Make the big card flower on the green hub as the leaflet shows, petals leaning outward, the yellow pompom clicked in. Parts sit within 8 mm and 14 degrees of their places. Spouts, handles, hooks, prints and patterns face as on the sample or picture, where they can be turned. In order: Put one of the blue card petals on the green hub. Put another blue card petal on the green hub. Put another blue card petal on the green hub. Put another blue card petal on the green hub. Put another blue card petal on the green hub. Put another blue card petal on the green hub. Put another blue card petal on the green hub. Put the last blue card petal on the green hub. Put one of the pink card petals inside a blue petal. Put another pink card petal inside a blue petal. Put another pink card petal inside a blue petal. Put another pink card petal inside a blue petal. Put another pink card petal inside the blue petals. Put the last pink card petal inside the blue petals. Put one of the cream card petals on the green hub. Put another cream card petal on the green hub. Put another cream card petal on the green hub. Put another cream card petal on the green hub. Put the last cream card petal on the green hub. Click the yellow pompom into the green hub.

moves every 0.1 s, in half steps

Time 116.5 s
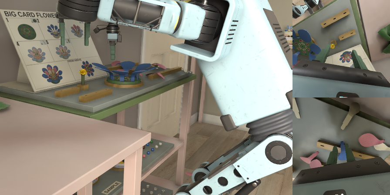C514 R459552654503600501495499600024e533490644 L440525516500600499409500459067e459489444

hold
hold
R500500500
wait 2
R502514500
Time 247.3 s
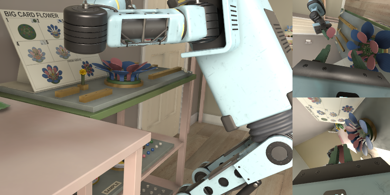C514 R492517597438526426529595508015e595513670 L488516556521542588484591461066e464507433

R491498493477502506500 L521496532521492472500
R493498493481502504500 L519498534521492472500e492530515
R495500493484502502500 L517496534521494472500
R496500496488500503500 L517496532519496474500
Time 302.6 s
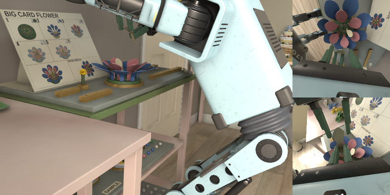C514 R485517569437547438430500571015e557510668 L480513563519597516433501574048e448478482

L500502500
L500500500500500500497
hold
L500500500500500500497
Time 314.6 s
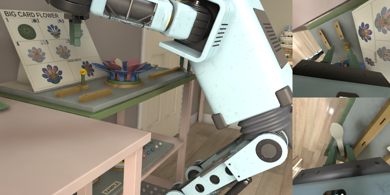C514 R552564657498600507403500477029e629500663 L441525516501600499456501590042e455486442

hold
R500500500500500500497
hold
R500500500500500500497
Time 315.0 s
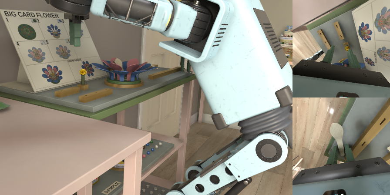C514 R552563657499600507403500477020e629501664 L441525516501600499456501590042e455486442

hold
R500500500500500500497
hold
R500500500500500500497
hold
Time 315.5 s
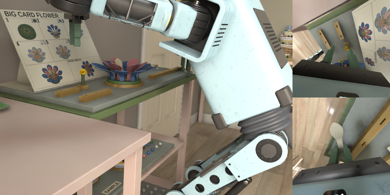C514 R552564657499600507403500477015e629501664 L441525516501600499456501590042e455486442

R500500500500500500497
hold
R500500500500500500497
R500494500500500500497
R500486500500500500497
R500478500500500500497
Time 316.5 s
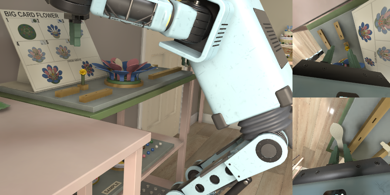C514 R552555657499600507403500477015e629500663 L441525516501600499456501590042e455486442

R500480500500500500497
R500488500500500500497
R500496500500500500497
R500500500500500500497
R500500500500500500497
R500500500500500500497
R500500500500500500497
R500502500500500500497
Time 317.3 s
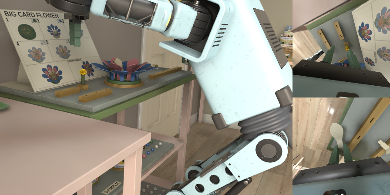C514 R552553657498600507403500477015e629500663 L441525516501600499456501590042e455486442

R500502500500500500497
R498498498500500500497 L500500500502498500506
R491490491496502504497 L507496507506496499500
R484482480489506507497 L517492512512496497500
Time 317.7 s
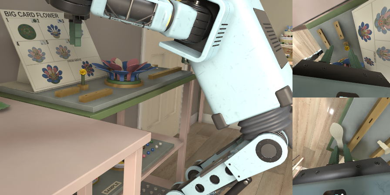C514 R552553657498600507403500477015e629500663 L441525516501600500455500589048e456486442

R471476465485508511497 L526486517519494496500
R461472450482508514497 L534480520523492492500
R450468435480508516497 L542472524527490491500
R441466426478510516497 L548468527531490491500
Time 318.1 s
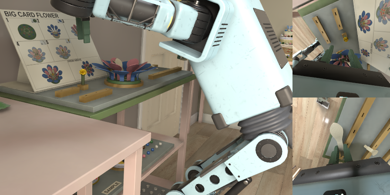C514 R544547648489599496402489484015e625499666 L447522520505599515450489586048e458487438

R436468421476510516497 L550466527531490489500
R434470417474510515497 L550466527533490487500
R434472417474510515497 L548466527533490487500
R434472417474510515497 L548466527532490485500
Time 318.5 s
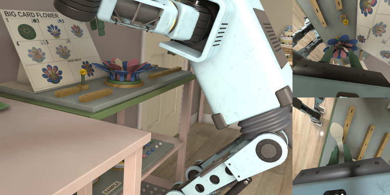C514 R528539628475594478404473496015e612499671 L459513527511590542441472576048e462488431

R436474417474510515497e438490516 L546468527532490485500
R434474417472510515497e438488514 L545470529534490485500
R434472417472508515497e431492509 L545472531532490483500
R434474417472508515497e429498507 L545472533532492483500
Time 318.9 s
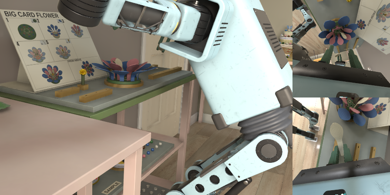C514 R514534609463585462407463509015e597498674 L470507533517576563431463563048e465491426

R434472417472508515497 L543474536532492485500
R434474417473508513497 L540482538530492485500
R434476421473508513497 L534488540528494485500
R437476423473508511497 L528494543526496485500
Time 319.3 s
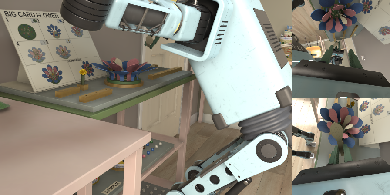C514 R501528593454573450412458521015e580498674 L478503541520560577424459551048e467492424

R443476430475506511497e429504489 L522504542521496488500
R448480436477506512497 L518510542517498492500e486500517
R455482445479506510500 L514516540511498495500
R460484454481504508497 L510518537
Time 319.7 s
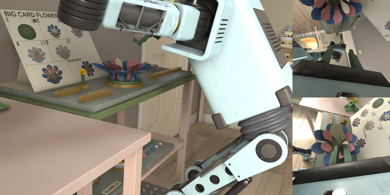C514 R488523577445557439417456534015e565500671 L483504551522546586420459543048e463493428

R469488465483504508497 L507516531500500500500
R477490473485504507500 L504512522
R486492482489502505500 L503506512
R491494489492500503497
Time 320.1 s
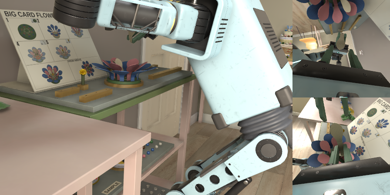C514 R483521570441548435420457541015e559504669 L484507556522546586420459543048e460493433

hold
R498500498
R500500500500500500497
R500500500500502500497
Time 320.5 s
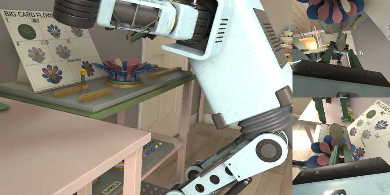C514 R482520570441546434420457542015e559504669 L484507556522546586420459543048e460492433

R500500500500500500497
R500500500500500500497
R500500500500500500497
R500500500500500500497
R500500500500500500497 L500502502
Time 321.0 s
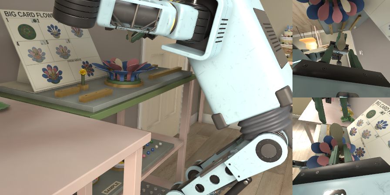C514 R482521570441546434420457542015e559505669 L484507556522546586420459543048e460492433

R500500500500500500497 L503506510
R500500500500500500497 L506510521
R500500500500500500497 L508512525
R500500500500500500497 L508512523
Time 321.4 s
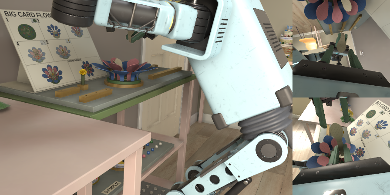C514 R482521570441546434420457542015e559505669 L485508559522546586420459543048e457492437

R500500500500500500497 L506510519
R500500500500500500497 L504508517
R500500500500500500497 L503506514
R500500500500500500497 L501506510
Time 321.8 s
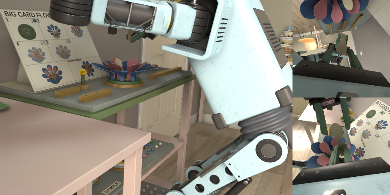C514 R482521570441546434420457542015e559505669 L486510563522546586420459543048e455492442

R500500500500500500497
R500500500500500500497
R500500500500500500497
R500500500500500500497 L500500500498500500497
R500500500500500500497 L500500500498500500497
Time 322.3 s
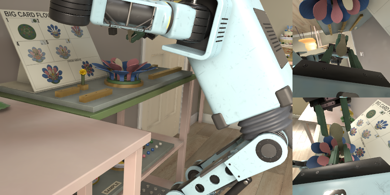C514 R482521570441546434420457542015e559505669 L486511564522546586420459543045e454492442

R500500500500500500497 L500500500500500500497
R500500500500500500497
R500500500500500500497 L500500500500500500497
R500500500500500500497
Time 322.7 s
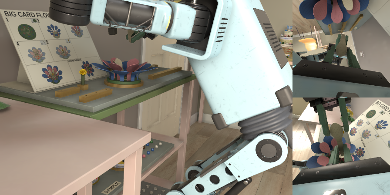C514 R482521570441546434420457542015e559505669 L486511564522546586420459543039e454492442

R500500500500500500497 L500500500500500500497
R500500500500500500497
R500500500500500500497 L500500500500500500497
R500500500500500500497
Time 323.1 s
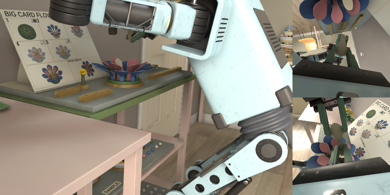C514 R482521570441546434420457542015e559505669 L486511564522546586420459543034e454492442

L500500500500500500497
hold
R500500500500500500513 L500500500500500500497
L500500500500500500497
L500500500500500500497
L500500500500500500497
L500500500500500500497
L500500500500500500497
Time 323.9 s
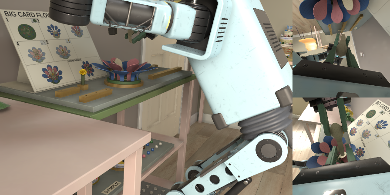C514 R482521570441546434420457542028e559505669 L486511564522546586420459543033e454492442

hold
hold
R502498502
R505494507
R511492513
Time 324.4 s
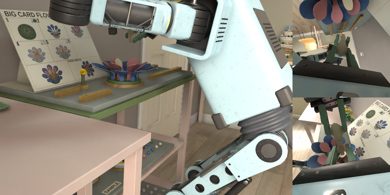C514 R483520571441546434420457542028e560504669 L486511564522546586420459543033e454492442

R514490518
R516488518
R516486518
R514488516
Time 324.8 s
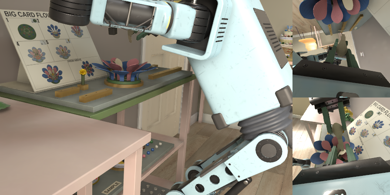C514 R487517575441546434420457542028e565503671 L486511564522546586420459543033e454492442

R511492513
R507496509
hold
hold
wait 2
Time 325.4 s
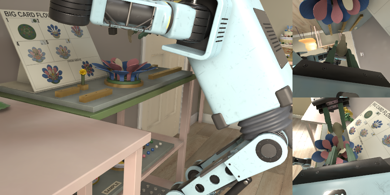C514 R488516576441546434420457542028e568502672 L486511564522546586420459543033e454492442

hold
R507494509 L500504502494500499500
R514488518502500500500 L499512506486498501500
R522484524504500498500 L499516512478496500500e487474531
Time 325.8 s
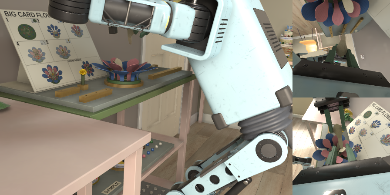C514 R490515579441547434420457541028e571501673 L486513565521552582419462545033e453491444

R527486529509500493512 L499520514474496497500e488466543
R527492535516500486500 L497524514468496497500e487466553
R526498539522500480500e520468504 L496526516464494498500
R526504541526500479500e508464499 L496526516462494500500
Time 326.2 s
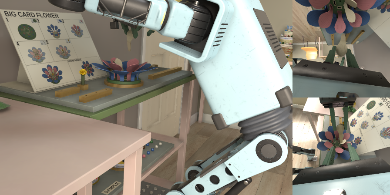C514 R496513587447561442415461536040e577496674 L485518568519571568417475550033e450484456

R526510541527500477500 L497526514462494500500
R522514540527500475500 L497526514462492498500e505434565
R520516538529500475500 L497526512464492500500e518416564
R520516538529500475500 L497526512466492503500e524420565
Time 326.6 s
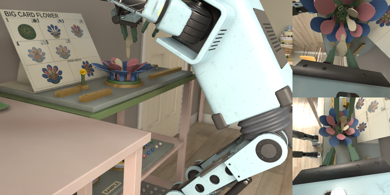C514 R501516595460581457409471529040e576490673 L485524571516587546414489550033e451471470

R520516538529500475500 L497528510466492501500e523438567
R520518538529500475500 L497528506468492501500e522454563
R520518538529500475500 L498530504474494501500e519466554
R518518538529500477500 L498534500480496502500e516476544
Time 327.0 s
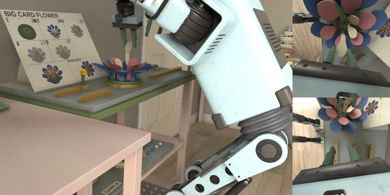C514 R506520604477594475405483525040e572485671 L484530572513596526412499547033e456460484

R516516536526500479500 L500538498488496503500e513484533
R517514532524500478500 L500540500494498501500e508492523
R515512530522500482500 L500538500e504496517
R513512527518500484500 L500530500e503496510
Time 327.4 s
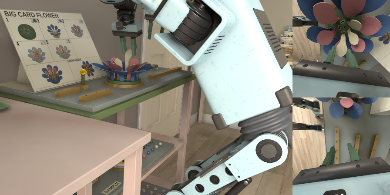C514 R509523611492599492403494523040e567482670 L484539572512597522411501546033e458457489

R512508523515500487500 L500522500e503496508
R510506517513500489500 L500512500
R509502513511500491500 L500506500
hold
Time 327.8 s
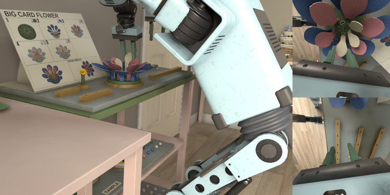C514 R511524614499600501403499522040e565481669 L484541572512597522411501546033e458457491

hold
R500502502
hold
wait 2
L500502498
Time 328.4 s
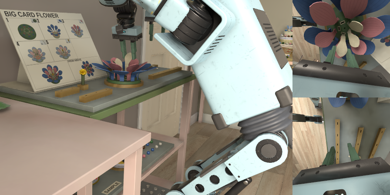C514 R511524615499600501403499522040e565481669 L484541572512597522411501546033e458457491

L502506498
L502508500e504496504
L500508500e504494504
L500506500e502496502
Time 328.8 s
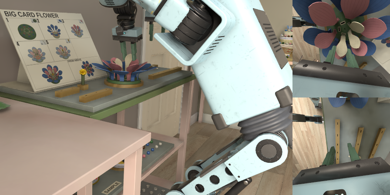C514 R511524615499600501403499522040e565481669 L484542571512597522411501546033e459457491

L500508500e502498504
L500510500e505496509
L500510502498500502500
L502512502496500504500
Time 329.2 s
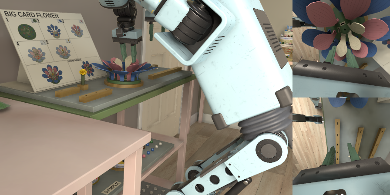C514 R511524615499600501403499522040e565481669 L484544572512597522411501546033e460456493

L502512502e508494519
L500512502498500502500e507494515
L500512500e503498508
L500512500e501500506
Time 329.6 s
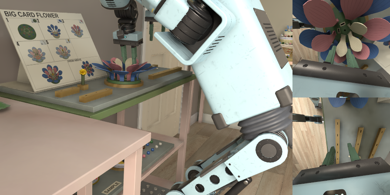C514 R511524615499600501403499522040e565481669 L484547572510597520411500546033e461455496

L500508500e502500504
Le502500502
hold
L500502500
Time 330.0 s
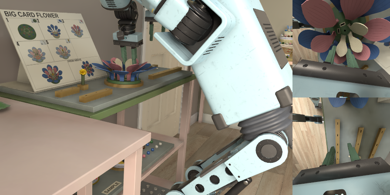C514 R511524615499600501403499522040e565481669 L484547572510597520411500546033e461455496

L500500500
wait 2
R500502504500508498506 L500500500500500500510
R497506510498516496500 L500498500500500500509
R496508516496520496500 L498488498
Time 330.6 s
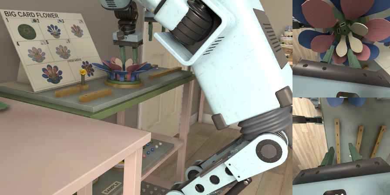C514 R511524615500600501404500526046e565481669 L484547572510597520411500546043e461455496

R496510522497526494500 L498476498
R493512529497530492500 L499460494
R491514533495534491500e514506505 L493448489498500500500
R490514537495536491500 L481444472496500502500
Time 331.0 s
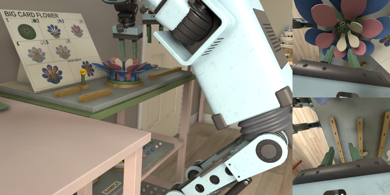C514 R510527622506600496413507548046e567483670 L484539571510598520411500546042e462452492

R490514539497536490500 L467448452494500503500e496494439
R490516537499536490500 L452456435492500503500e484516424
R488516537499536490500 L439468423490500503500e472538415
R488516537499536488500 L436480419492500503500e472552415
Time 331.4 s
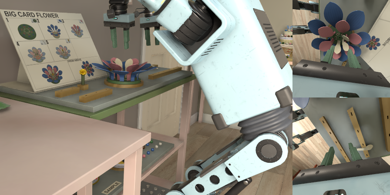C514 R508530629511599492428513568046e569485671 L475530560508599515411500546042e459455476

R488514539499536488500 L434486417491500505500e482548418
R490514537499536488500 L434492415489500505500e490546423
R492514537499534488500 L438494417490500503500e493548429
R490516537501534488500 L440496421492500503500e497548435
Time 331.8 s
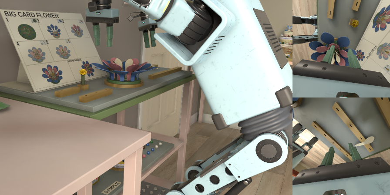C514 R505533639518597486453521586046e568487671 L460527539505600508411501546042e456466458

R490516537501536486500 L441498428491500505500e504534442
R490514537501536486500 L446498434492500503500e505532452
R490516537503534486500 L452498441494500503500e504534460
R490518537503534486500 L459498450494500503500e507520467
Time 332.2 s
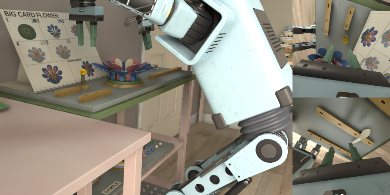C514 R504536646523596482477523595046e566488670 L449526526503600503411501546042e457474447

R490518537504534484500 L466498454
R490518537504534484500 L471496465496500504500
R488518537506534484500 L477498471496500504500
R490520539506534484500 L487498485
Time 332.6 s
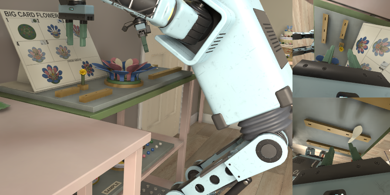C514 R501541655530593477509521597046e562490669 L441526517501600499411501546042e458476442

R490522539506532482500
R490522539506532482500
R490522535506530484500
R491524533508528485500
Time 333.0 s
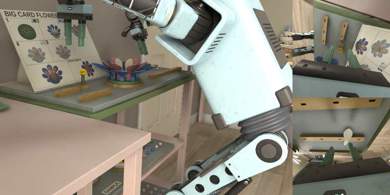C514 R499545662535590473532516593046e556492668 L441525516501600499411501546042e458476441

R491522531508526485500
R493520525505524486500e475506487
R496520522505520488500
R494516518505516490500
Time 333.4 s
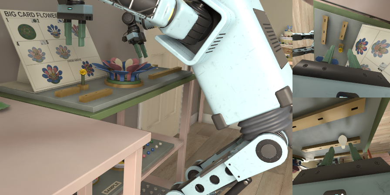C514 R497549669539587470551507586046e549494665 L441526516500600499411501546042e458476442

R497514512505514492500
R497512508503512494500
R499508508503508494500
R500504504
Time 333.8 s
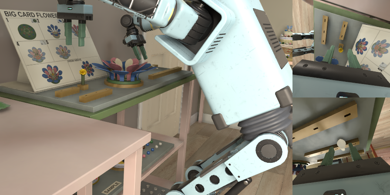C514 R497552671541585468560501580046e546496663 L441525516500600499411501546042e458476442

hold
hold
hold
hold
R505512492502500500500
